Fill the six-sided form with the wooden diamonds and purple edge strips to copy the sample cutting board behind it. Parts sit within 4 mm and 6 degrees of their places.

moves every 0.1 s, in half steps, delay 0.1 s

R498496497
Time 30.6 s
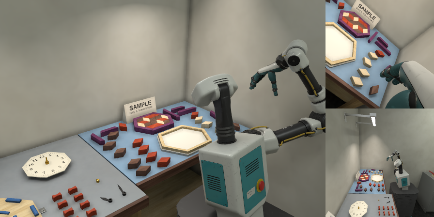C523 R616604555500600500431500573096t515488623i521606624m504606625r487607622l472604602e670622516

R498494497
R500486496e502498511
R500476496e502490515
R501468495e505482520
R500462496e505476525
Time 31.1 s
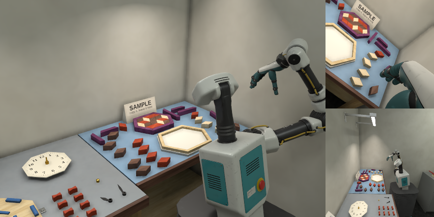C523 R616601554499600500431500573096t515488623i521606624m504606625r487607622l472604602e671619515

R500454496501500502500e504468523
R498446497e507454508
R498442497e508442491
R498444497e508444493
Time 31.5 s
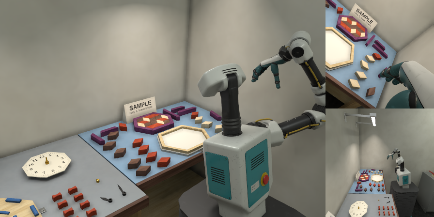C523 R617592554499600500431499572096t515488623i521606624m504606625r487607622l472604602e672608514

R496450498502500499500e506458510
R497454499e504466523
R496454500e505466525
R497452499e503464521
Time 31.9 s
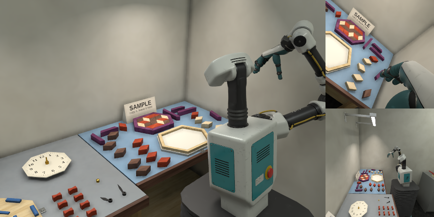C523 R617582554499600501431499572096t515488623i521606624m504606625r487607622l472604602e674599514

R495450499e505460516
R496450498e504458511
R495452499e504460514
R495452499e503458510
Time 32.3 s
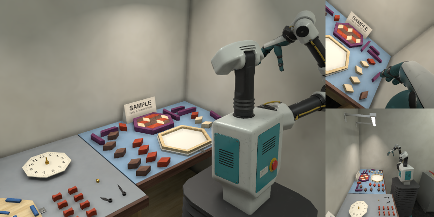C523 R617573554499600501431499573096t515488623i521606624m504606625r487607622l472604602e675589515

R496452500e503458510
R496452500e503460512
R495454499e501466518
R495452499e502458511
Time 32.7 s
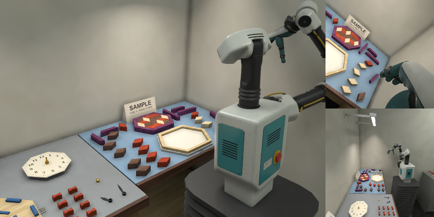C523 R617564554499600501431499572096t515488623i521606624m504606625r487607622l472604602e676579515

R496452500e502460511
R494454501e501462513
R493456500e499468519
R493454500e502460511
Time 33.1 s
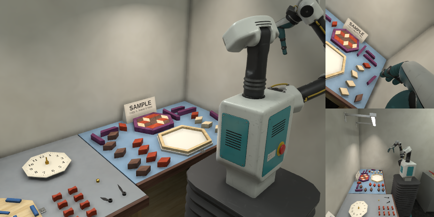C523 R617556554499600501431499572096t515488623i521606624m504606625r487607622l472604602e677570515

R494454501e499464514
R496452500e500460512
R496452500e500462512
R494452501499500498500e499460510
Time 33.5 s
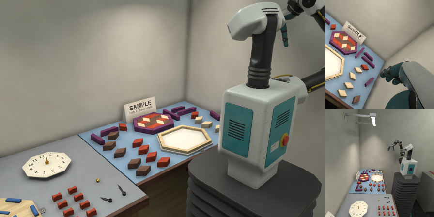C523 R617547554499600501431499573096t515488623i521606624m504606625r487607622l472604602e677561514

R493452500e498462517
R493450500e498460517
R493450500e498462517
R494450501e497462515
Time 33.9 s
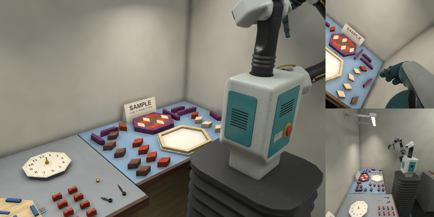C523 R617538554500600500431500573096t515488623i521606624m504606625r487607622l472604602e678551515

R494450501e497464518
R494456501e492478537
R493464500e479502568
R493472500e479506563
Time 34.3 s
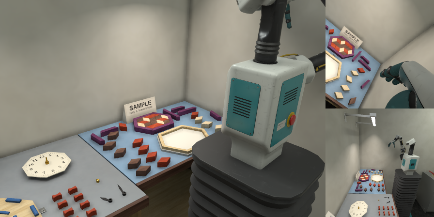C523 R617530554500600501431499573096t515488623i521606624m504606625r487607622l472604602e677546520

R492478502e489498532
Re497496506
hold
hold
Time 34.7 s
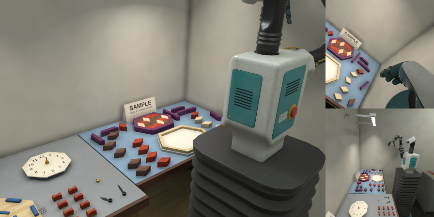C523 R616527555500600501431499572096t515488623i521606624m504606625r487607622l472604602e675545524

hold
hold
hold
Rm500499500
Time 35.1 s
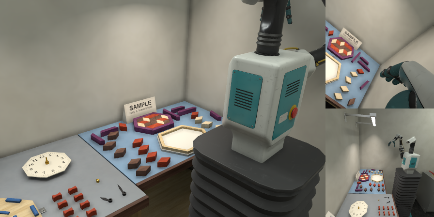C523 R616527555500600501431499572096t515488623i521606624m504606625r487607622l472604602e675545524

Ri498500500m500485500r500492501l500499501
Ri496500500m500453485r500462496l502480507
Ri495500500m501444465r502437471l505448499
Ri496500500m502456453r502445450l507437472
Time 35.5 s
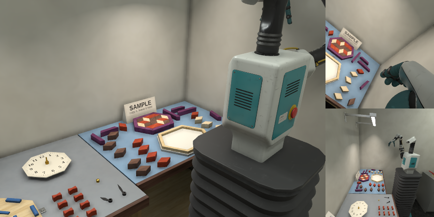C523 R616527555500600501431499573081t515488623i518606624m504563612r487568617l473582609e675545523

Rm502481463r502471451l505457452
Rr501494471
Rl500500480
Rr501501497
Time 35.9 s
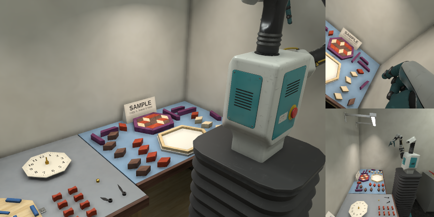C523 R616527555500600501431499573072t515488623i515605624m506544575r490540568l478539562e675545523

Rm500500499l501500498 B500500504
Rr500501499 B500501516
Rr500500499 B500502533
B499502550
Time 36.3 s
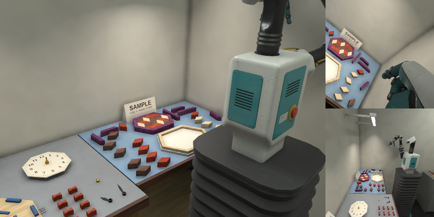C523 R612527556500600501428499569072t515488623i515605624m506544574r490541566l479539560e672545528

B499503562
B499503567
B499503569
B499503564
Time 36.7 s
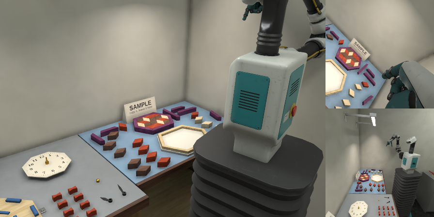C523 R594527560500600500418500557072t515488623i515605624m506544574r490540566l479539560e656545544

B500503554
B500502539
B500501522
B500500510
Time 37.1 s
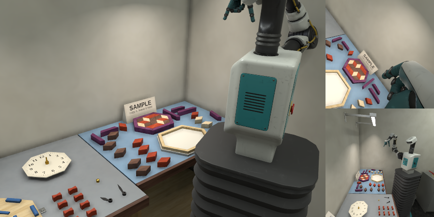C523 R577527561500600500410500544072t515488623i515605624m506544574r490540566l479539560e644545552

B500497512
B500495524
B500492538
B501490550
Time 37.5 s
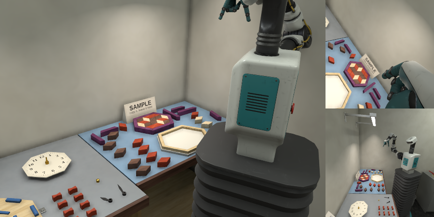C523 R573527562499600501408499540072t515488623i515605624m506544574r490540566l479539560e637545559

B501488560
B502486568
B502485575
B502484578
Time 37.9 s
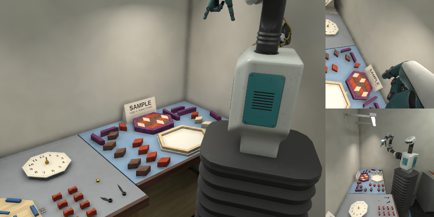C523 R554527566500600500403499523072t515488623i515605624m506544574r490540566l479539560e617545574

B502484580
B502484581
B502485577
B502486572
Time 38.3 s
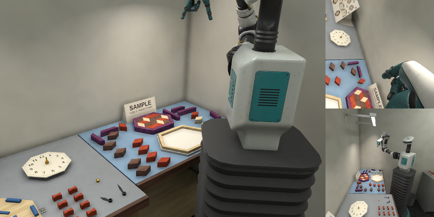C523 R530527566499600500400499500072t515488623i515605624m506544574r490540566l479539560e590545588

B502487564
B501489556
B501491546
B500493533
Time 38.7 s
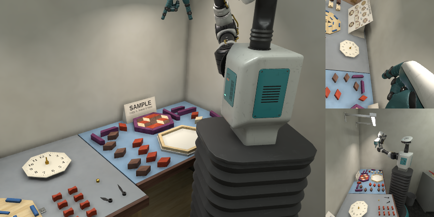C523 R511528561500600500402500483072t515488623i515605624m506544574r490540566l479539560e569545593

B500496520
hold
hold
hold
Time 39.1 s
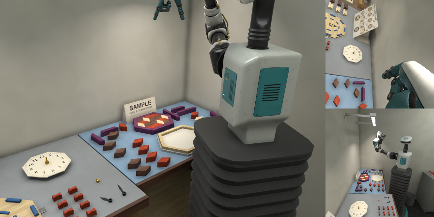C523 R507528560500600500403500478072t515488623i515605624m506544574r490540566l479539560e564545594

hold
hold
hold
hold
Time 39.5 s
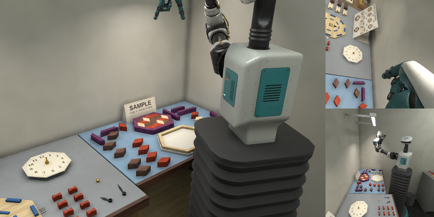C523 R507527559499600500403499478072t515488623i515605624m506544574r490540566l479539560e564545594

hold
hold
hold
R492494493500498500500
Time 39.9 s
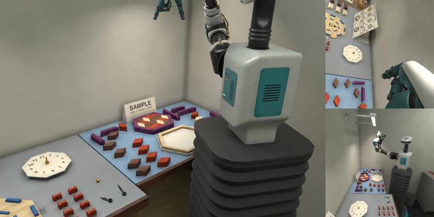C523 R507527559499600500403499478072t515488623i515605624m506544574r490540566l479539560e564545594

R477494492500496500500
R458496492498494501500
R442498492497492502500
R426504488497488502500
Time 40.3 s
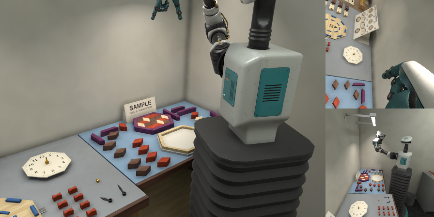C523 R502528559499600499403499475072t515488623i515605624m506544574r490540566l479539560e558545594

R409512486498486504500
R397520486496486505500e431520496
R382532483494484506500e426528492
R373548488496486505500e432530491
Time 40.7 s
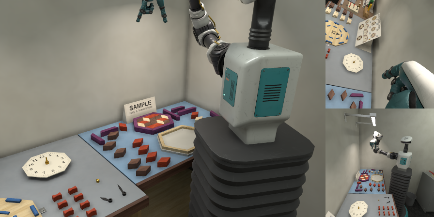C523 R480533557497600495407495464072t515488623i515605624m506544574r490540566l479539560e546549594

R367564487496486505500e423544487
R364584489496488505500
R365604491496490505500
R376622493498492504500
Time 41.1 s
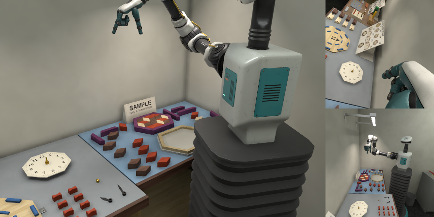C523 R457548556496600492410493457072t515488623i515605624m506544574r490540566l479539560e532559591

R387642496499494503500
R403656501501496502500
R422662506504498500500
R442666508506498499500
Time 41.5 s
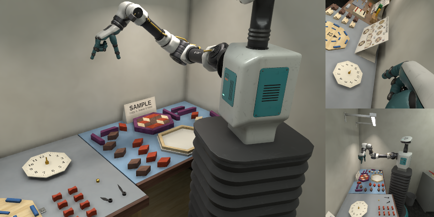C523 R435578556496599490412492453072t515488623i515605624m506544574r490540566l479539560e523577585

R458666508507500500500
R476658510509500499500
R490642510509500499500
R501624509508500498500
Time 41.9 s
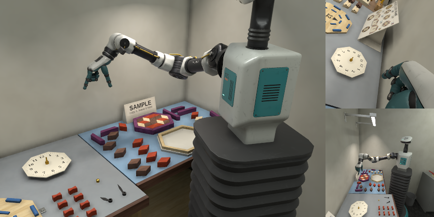C523 R427612558498600495412496452072t515488623i515605624m506544574r490540566l479539560e524592580

R508604509508500498500
R510578506508500498500
R508550502
R506522499
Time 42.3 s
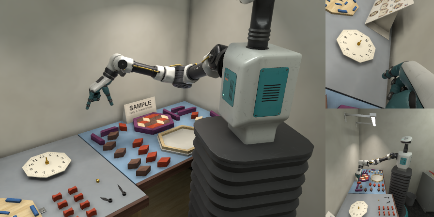C523 R428633560500600500412500452072t515488623i515605624m506544574r490540566l479539560e527600578

R503504498
hold
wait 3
R502494496
hold
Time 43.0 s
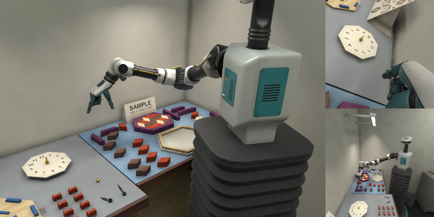C523 R428634561500600500412500452072t515488623i515605624m506544574r490540566l479539560e528600578

R502494496
hold
hold
R499494498500496500500t500502501i500496501
R497492499500494500500t500512501i500483499
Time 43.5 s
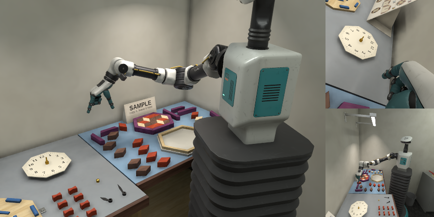C523 R429633560500600500412500452072t515488623i515605624m506544574r490540566l479539560e527600578

R496500500500492500500i500484498
R493510500500492500500t500513501i500486493
R493524500500490500500i501487484
R493532500500490500500t500503498i501488486
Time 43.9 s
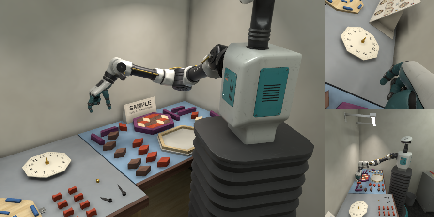C523 R427635561500600500415500447048t515502625i515586620m506544574r490540566l479539560e525602575

R495536499502490499500t500506493i501490490
R495536499502492499500t500510486i501492497
R496534500501492502500t500511483
R496534500501492502500t500510487
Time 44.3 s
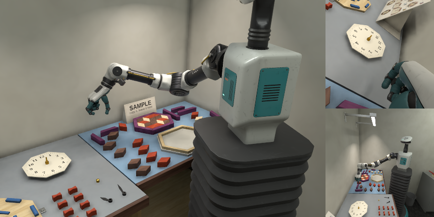C523 R426643561500600500419500441031t516511616i517572608m506544574r490540566l479539560e522606571

R496532500500492500500t501510494
R496530500500494500500t500504500i500498500
R496528500500494500500t501505499i501492497m500500498r500500498l500500498
R497528499500494500500i499500500m500499500r499500500l500500499
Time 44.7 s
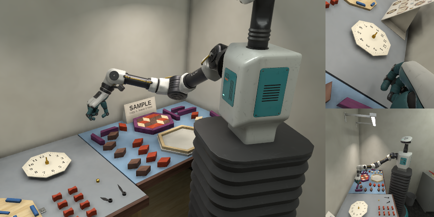C523 R424650561500600500422500437020t516521607i517569607m506544574r490540566l479539560e520609567

R496526498500494500500t501503499i500502501m500500501l500500501
R497526499501494502500i499504502m500500501r500500501l500500501
R497526499501494502500t500501500
R497524502500494500500
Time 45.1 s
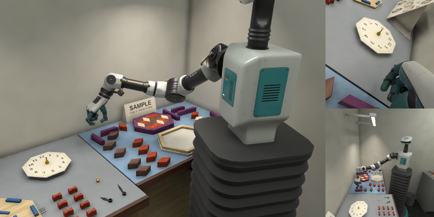C523 R423656562500600500425500434017t517524606i517569608m506543574r490540566l479539560e517610563

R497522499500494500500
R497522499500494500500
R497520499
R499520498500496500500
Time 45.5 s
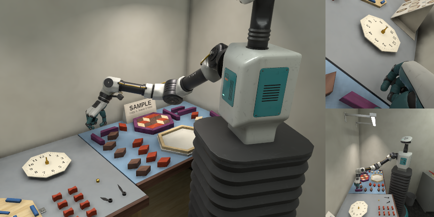C523 R422662562500600499428500431017t517525606i517569608m506543574r490540566l479539560e514611560

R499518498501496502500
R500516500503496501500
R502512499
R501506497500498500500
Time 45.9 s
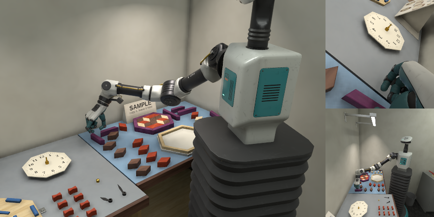C523 R421666562500600500430500429017t517525606i517569608m506543574r490540566l479539560e512611557

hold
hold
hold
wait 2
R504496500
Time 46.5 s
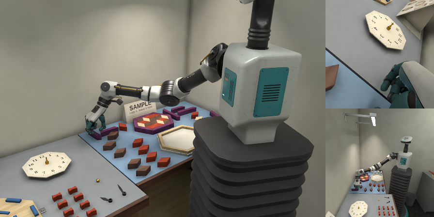C523 R421667562500600500430500428017t517525606i517569608m506543574r490540566l479539560e512611557

hold
hold
hold
R497492511505500504500t500501500i500498499
R490488527508502509500t501505499i501495498m500500498r500500498l500500498
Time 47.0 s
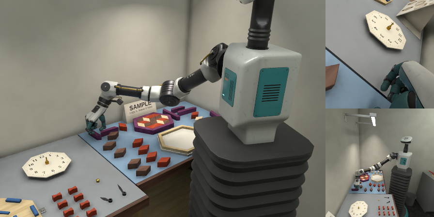C523 R421667563499600501430500428016t517525606i517569608m506543574r490540566l479539560e512611557

R481490543512502514500t500502500i500497499m500500499r499500500l501500500
R477496553516504516500t501506498i501495498m500500498r500500498l500500498
R479502544514504515500t500499501i500502501m500500502r500500501l500500501
R486506531510502510500
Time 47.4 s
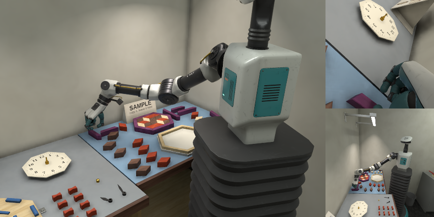C523 R416667573490599510429500430009t518529605i518564606m506543573r490540565l479539558e510609558

Rm500500502
R499498503
hold
hold
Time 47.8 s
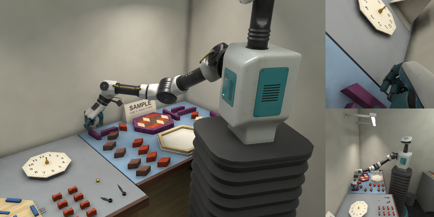C523 R415668575488599512429500430014t517527607i518568607m506543574r490540566l478539559e509608557

hold
R501510495
R500524493498502501500
R500530493
R502524496501500502500t500505500i500495500
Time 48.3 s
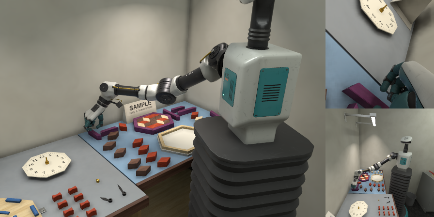C523 R415672575488599512428500430014t517527607i518568607m506543574r490540566l478539559e507608555

R503516498
R505506497
R503498498i500495500
Rt500496500i500498500
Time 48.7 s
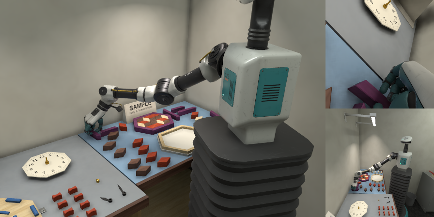C523 R414675575487598512428500430007t517531607i518563608m506543574r490540566l478539559e506608554

Rt500499499i500498499m500500499
Rt501502498i501497498m500500497r500500498l501500498
Rt501505497i501495497r500500497
R505486497m500500497l501501497
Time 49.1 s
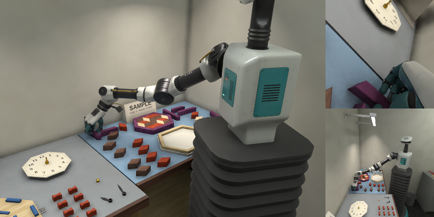C523 R414675575487598512428500430007t518530606i518562607m506543573r490540565l479539559e505608554

R505470497t500505499i501493498m500500497r500500497l501500497
R503454498m500500497r500500497
R503444498m500500497l500500498
R506444499500506500500t500505497i501494497m500500497r500500497l500500498
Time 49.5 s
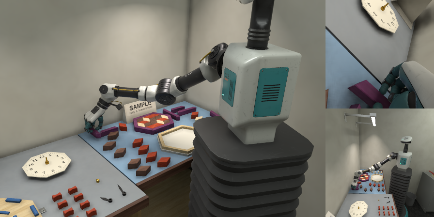C523 R414670575487598512428500430006t518531607i518561608m506543569r490540561l479539555e509609557

R511452498500512500500
R518466494500526500500m500500497r500501497l500501498
R525474492500540500500
R533480490500550500500
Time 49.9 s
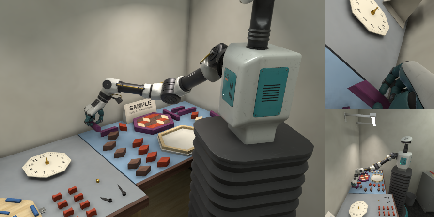C523 R417661574490598515417500444006t518531607i518561608m506543565r490541558l479540553e518612563

R536482491500556500500m500501498r500501498l500501498
R535486489498560501500
R535488489498562501500
R535490489500564500500t499505497m500501499r499502499
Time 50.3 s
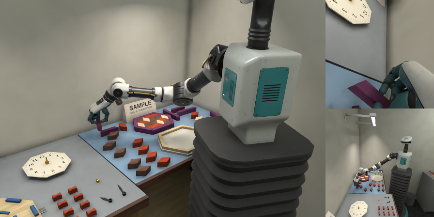C523 R424659573495598517403499476007t518531607i518561608m506544563r490541556l478541551e530616566

R535492489499564498500
R535492489499564498500
R535494489502562499500
R535496489502562499500
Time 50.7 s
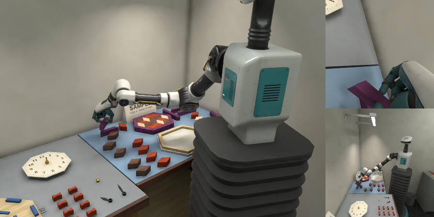C523 R431657571503599517402499520007t518531607i518561608m506545563r490543556l478541551e533623560

R535496489499562498500
R535496489499562498500
R538498490501564497500
R538500490501564497500
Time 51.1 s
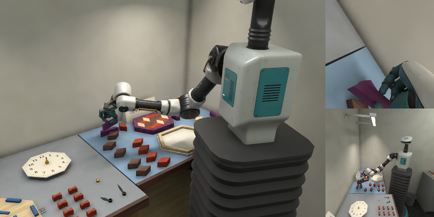C523 R438657569509599514420499560007t518531607i518561608m506545563r490543556l478541551e532628551

R535502489501562497500
R533504490499560498500
R532506488499558498500
R529508490499550498500
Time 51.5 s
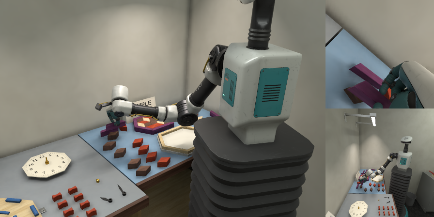C523 R446658567514599508453500588007t518531607i518561608m506545563r490543556l478541551e528631543

R521510492501536497500
R513510495501522497500
R507504496
hold
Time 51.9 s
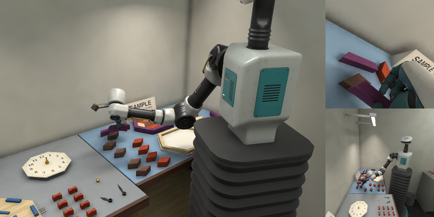C523 R449661566517598505474500596007t518531607i518561608m506545563r490543556l478541551e527631539

R502496499500500500500
hold
hold
B500506493
B500516482
